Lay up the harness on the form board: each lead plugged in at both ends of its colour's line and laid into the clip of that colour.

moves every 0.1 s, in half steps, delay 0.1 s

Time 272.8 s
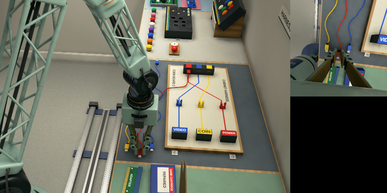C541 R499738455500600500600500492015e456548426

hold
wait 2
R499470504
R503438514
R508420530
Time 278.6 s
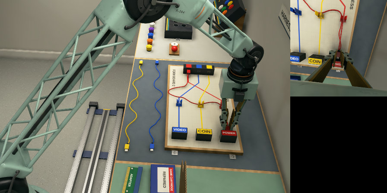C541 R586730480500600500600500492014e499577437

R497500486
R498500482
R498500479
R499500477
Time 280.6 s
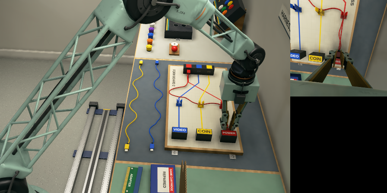C541 R585730477499600500600501492014e499576436

hold
hold
hold
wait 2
R497472508
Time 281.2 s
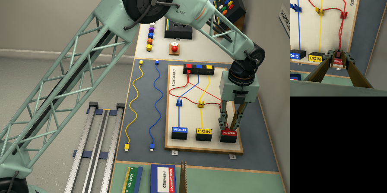C541 R585730477500600500600500492026e499576436

R492444519
R474440541
R457458563
R444478578500500500500
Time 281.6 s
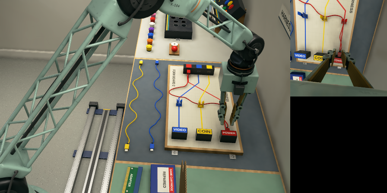C541 R583721482500600500600500492026e494572436

R439492585
R439500584
R439500584
R439500584
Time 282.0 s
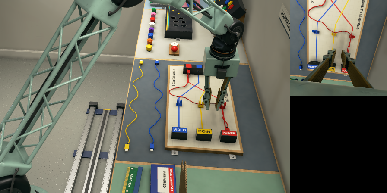C541 R570718500501600500600499492026e486570445

R439502585
R439500585
R439498585
R441500586
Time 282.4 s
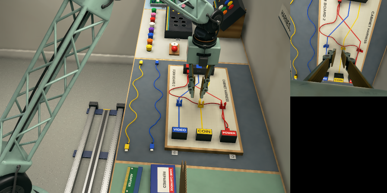C541 R557718519501600499600499492026e479570455

R441500586
R441500586
R439500585
R439502585
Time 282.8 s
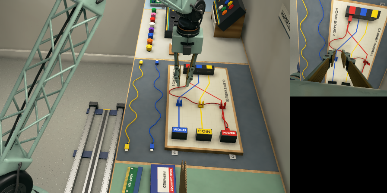C541 R543717537501600499600499492026e473572465

R439502585
R439504585
R441504586
R442506584
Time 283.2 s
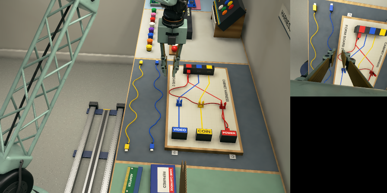C541 R530718556501600499600499492026e467576475

R442506584
R439504585
R439504585502502501500
R441508586
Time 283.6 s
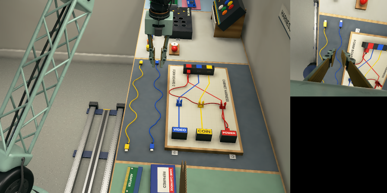C541 R516719575500600499600500492026e461581486

R440510583
R444514578
R450516570
R460520558
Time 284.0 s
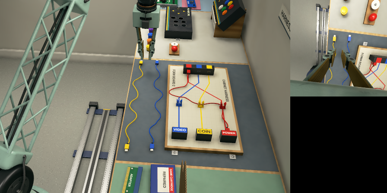C541 R503721593500600498600499491026e455589498

R470518543
R485514521
R495504507
hold
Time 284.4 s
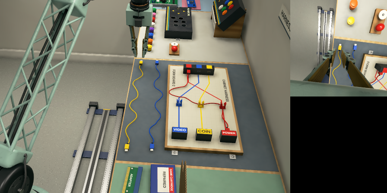C541 R496724603500600499600499491026e452595504

hold
hold
hold
R504526501
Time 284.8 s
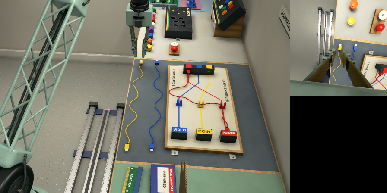C541 R497724603500600500600500491026e452594504

R509552501500502500500
R509560501
R503546499
R500530500503502499500
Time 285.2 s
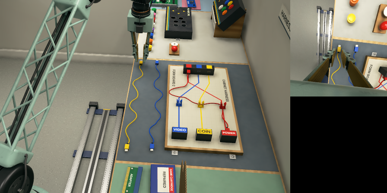C541 R498733603500600499599500490026e454598506

R500522500
hold
R500502500
hold
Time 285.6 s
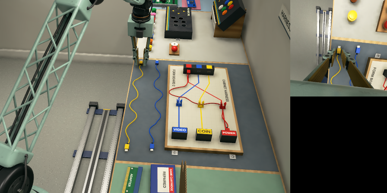C541 R498738603500600500599500489026e455600507

R500500500500500500474
hold
hold
hold
hold
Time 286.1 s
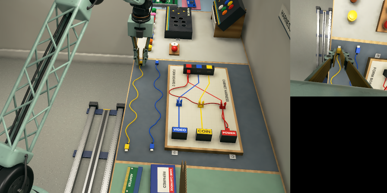C541 R498738603500600500599500489015e455599507

hold
hold
hold
R499470497
R503436492
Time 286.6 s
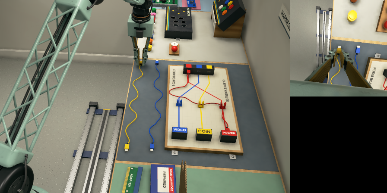C541 R498738603500600500599500489014e455599507

R515412481
R534414472
R560434459497498501500
R581458449
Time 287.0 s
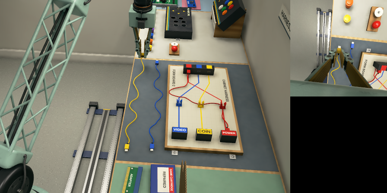C541 R502722599501600501599500489014e454591500

R591482446
R593488445
R595492447
R597496448498498499500
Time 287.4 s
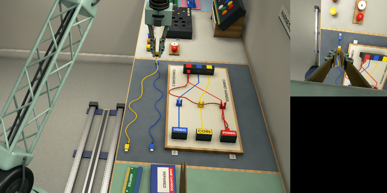C541 R520715588499600501599501490014e464589493

R597498450
R598502453
R598506456
R600514460499498497500
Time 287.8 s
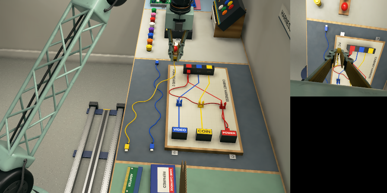C541 R542714577499600500600501491014e475592487

R601514463
R601516466
R599520466
R594526470
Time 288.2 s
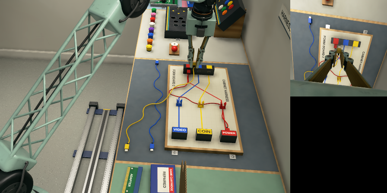C541 R564717568499600500600501492014e489600485

R571538481
R545550495
R522546510
R506532519
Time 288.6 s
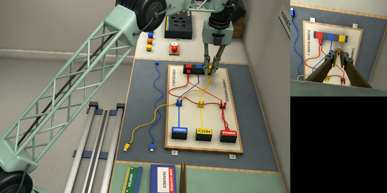C541 R580725564498600500600502492014e500610484

R497516515
hold
hold
hold
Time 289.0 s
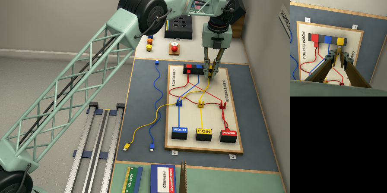C541 R581730566500600500600500492014e500614487

hold
R501500506
R501500513
R501500516
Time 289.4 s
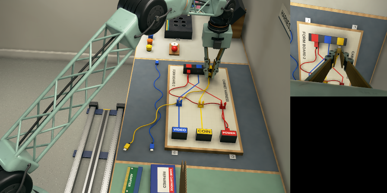C541 R581729566500600500600500492014e500614486

R501500516
R501500516
R502500518
R502500521
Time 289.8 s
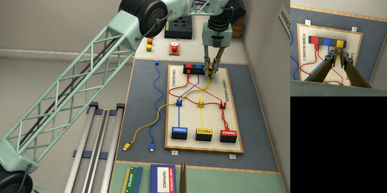C541 R581729569500600499600500492014e501617489

R503500524
R503500524
hold
hold
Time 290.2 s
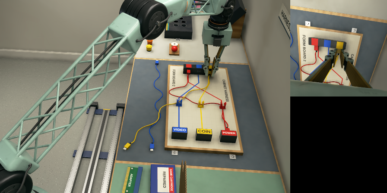C541 R581729570499600498600501492014e501620490

hold
R501500506
R499500494
R499500494
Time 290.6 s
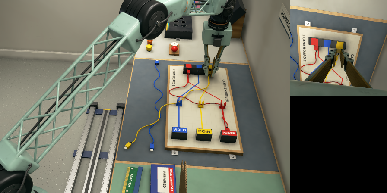C541 R581729570499600499600500492014e501619490

R498500496
hold
hold
R500500500500500500500 B500500500
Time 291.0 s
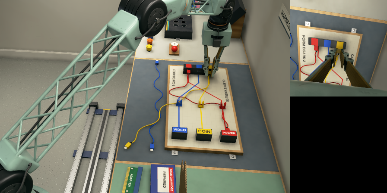C541 R581730570500600500600500492014e500616489

hold
hold
hold
R500500500501500498511
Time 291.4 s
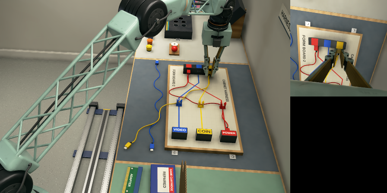C541 R581730570500600500600500492014e500617489

hold
R500500500500500500500
hold
hold
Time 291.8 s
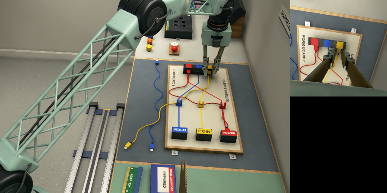C541 R581730570501600500600499492026e500616489

hold
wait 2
R497470493
R490444483
R470438462
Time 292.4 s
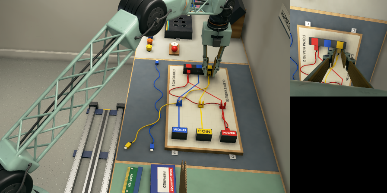C541 R581728570500600500600500492026e500615488

R451458444
R435476428
R431490423
R431498421498500503500
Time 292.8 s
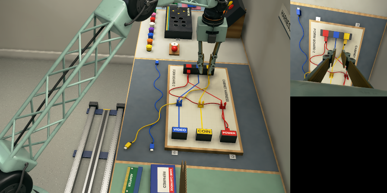C541 R571718558501600501600499492026e491596478

R431498421
R431496423
R431498423
R430498422
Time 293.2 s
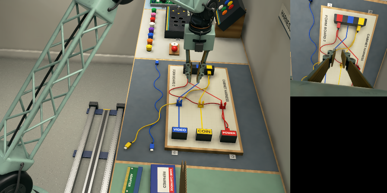C541 R556718541502600502600499492026e480578466

R430498422
R430498425
R431500423
R430500422
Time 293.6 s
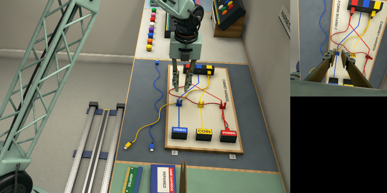C541 R541717524502600502600498492026e470565455

R430500422
R430502425
R431504423
R431504423
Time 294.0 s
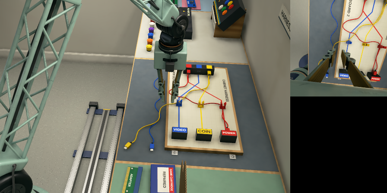C541 R525718507502600502600499492026e459555444

R431502423
R431504423
R433506425
R433506425
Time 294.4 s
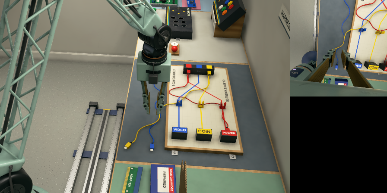C541 R510719489502600502600499492026e449548433

R433506425
R437512430
R444518437
R455520449
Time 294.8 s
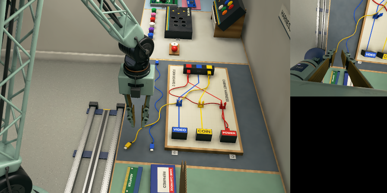C541 R495721473501600502600499492026e440542424

R466518462496502502500
R482510480
hold
R500500500
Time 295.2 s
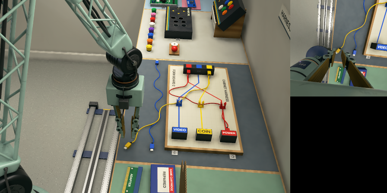C541 R487724464501600501600499491026e437541421

hold
R502502501499502502500
R502508501499514502500
R502516501500526500500
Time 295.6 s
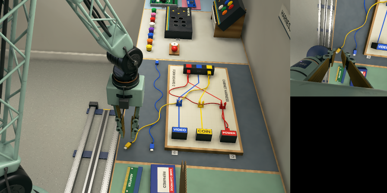C541 R487724464500600500600500490026e438541421

R502518501500532500500
R502518501500534500500
R503518499500534500500
R503518499501534498500
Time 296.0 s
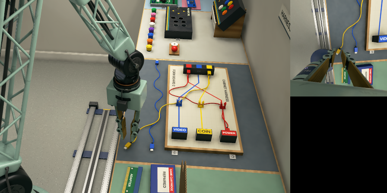C541 R488728464500600500595500468026e441543424

R502518501501534498500
R500520500500530500500
R500526500500518500500
R500530500500506500500
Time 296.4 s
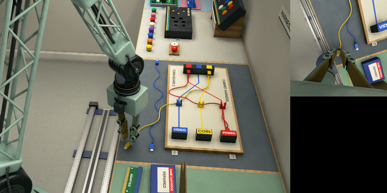C541 R488732464500600500583500445026e445544427

R500524500
R500516500500500500500
R500508500
hold
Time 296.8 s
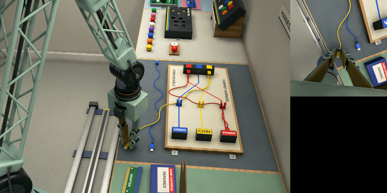C541 R488737464500600500582500442026e449547431

hold
R500500500500500500474
hold
hold
hold
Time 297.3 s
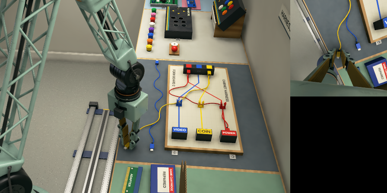C541 R488738464500600500582500442018e450547431

hold
hold
hold
hold
R501470506
